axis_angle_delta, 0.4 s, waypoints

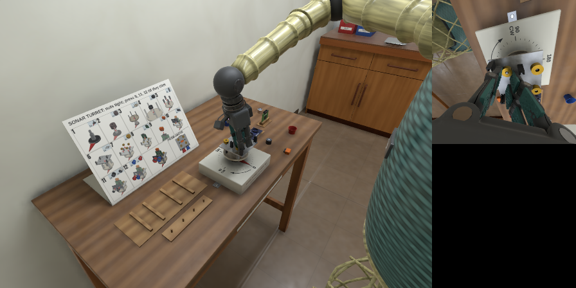R 569 -185 149, -13 -23 -97, 86 -51 0, 19. Base. Camera 238 427 648, 47 -65 -59, -81 -58 0

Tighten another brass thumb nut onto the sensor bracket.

position: -0.2 0.2 0.0; rotation: 0.00 0.00 -1.00 9.0; gripper: 0.0
base: 0.0 0.0 0.0
